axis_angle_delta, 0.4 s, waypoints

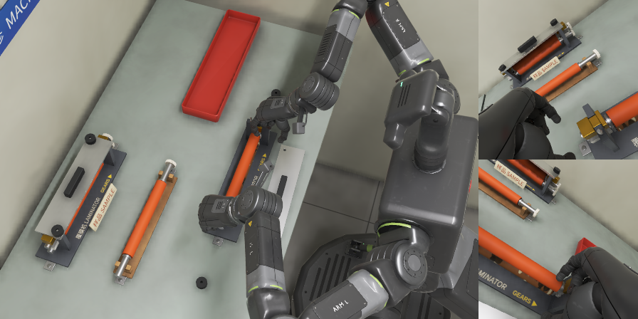R 424 -87 116, -1 7 -100, 100 0 -1, 31, tips 15 15 124, 15 79 125, 6 43 75, -10 40 65, -21 39 60. L 463 183 119, 0 -7 -100, -100 0 0, 29, tips 15 -15 125, 15 -76 125, 6 -43 74, -10 -41 66, -21 -39 60. Base. Camera 219 784 1456, 16 -49 -85, -95 -33 1

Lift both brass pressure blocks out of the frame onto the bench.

right position: 3.8 -5.4 0.5; rotation: 0.97 -0.21 -0.11 1.6; gripper: 2.3; thumb: 0.0 0.3 0.0; index: 0.0 -0.5 0.0; middle: 0.0 0.0 -0.1; ring: 0.0 0.0 0.1; little: 0.0 0.1 0.0
left position: 0.3 -3.1 -0.1; rotation: -1.00 0.04 0.00 1.5; gripper: 2.7; thumb: 0.0 -0.2 0.0; index: 0.0 0.0 0.0; middle: 0.0 0.0 0.0; ring: 0.0 0.1 0.0
base: 0.0 0.0 0.0
